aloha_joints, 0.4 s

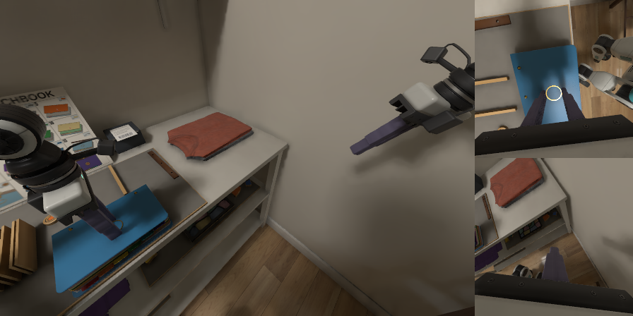R joints 108 80 -86 106 -72 85 -153, 457 -343 186, 31 33 -89, 10 -94 -31, 0. L joints 75 68 -65 125 94 -102 8, 353 283 68, -3 -2 -100, -75 -66 4, 40. Torso joints 282. Base. Camera 154 -6 439, 75 -5 -66, -7 -100 0
[1.316, 1.186, -1.136, 2.186, 1.643, -1.781, 0.140, 0.31, 1.885, 1.389, -1.497, 1.849, -1.259, 1.479, -2.679, 0.00, 0.282, 0.000, 0.000, 0.000]

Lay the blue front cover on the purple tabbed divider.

[1.306, 1.186, -1.146, 2.220, 1.601, -1.770, 0.163, 0.23, 1.885, 1.389, -1.498, 1.848, -1.259, 1.479, -2.679, 0.00, 0.282, 0.000, 0.000, 0.000]
